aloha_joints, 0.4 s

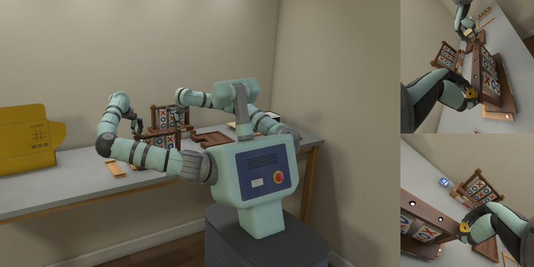R joints 124 25 -66 76 109 -128 131, 606 66 972, 0 0 -100, 97 -23 0, 20, tips 13 23 104, 18 55 104, 3 56 104. L joints 99 84 -54 90 140 -88 3, 600 277 971, 0 0 -100, -58 81 0, 19, tips 13 -24 104, 18 -56 105, 4 -55 104. Torso joints 92. Base. Camera -873 755 1526, 82 -46 -34, -48 -88 2
[1.724, 1.471, -0.938, 1.564, 2.442, -1.534, 0.056, 0.24, 0.013, -0.024, 0.104, 0.018, -0.056, 0.105, 0.004, -0.055, 0.104, 2.160, 0.445, -1.144, 1.330, 1.906, -2.233, 2.281, 0.24, 0.013, 0.023, 0.104, 0.018, 0.055, 0.104, 0.003, 0.056, 0.104, 0.092, 0.000, 0.000, 0.000]

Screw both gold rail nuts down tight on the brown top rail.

[1.726, 1.402, -0.913, 1.446, 2.596, -1.689, -0.141, 0.07, 0.013, -0.025, 0.104, 0.018, -0.056, 0.105, 0.004, -0.055, 0.104, 2.248, 0.397, -1.263, 1.222, 2.049, -2.314, 2.526, 0.07, 0.013, 0.024, 0.104, 0.018, 0.054, 0.104, 0.003, 0.056, 0.104, 0.092, 0.000, 0.000, 0.000]
